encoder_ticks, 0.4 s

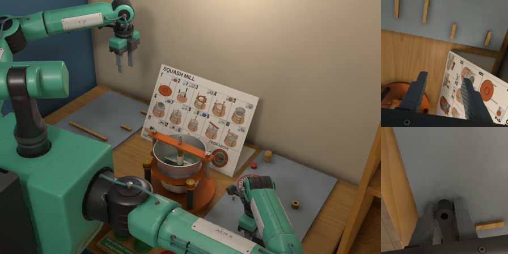R joints 91 99 -105 128 -99 78 -52, 356 -487 27, 0 1 -100, 99 -15 0, 27. L joints 117 24 -101 76 -67 96 -47, 656 117 323, 1 1 -100, 99 -14 1, 47. Torso joints 620. Base. Camera -575 -683 1108, 74 33 -58, 42 -91 3
3079,3173,849,3499,919,2935,1457,27,3374,2317,903,2913,1282,3142,1516,47,620,0,0,2048

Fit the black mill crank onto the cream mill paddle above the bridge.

3083,3174,857,3502,928,2944,1456,0,3374,2317,903,2913,1282,3142,1516,47,620,0,0,2048
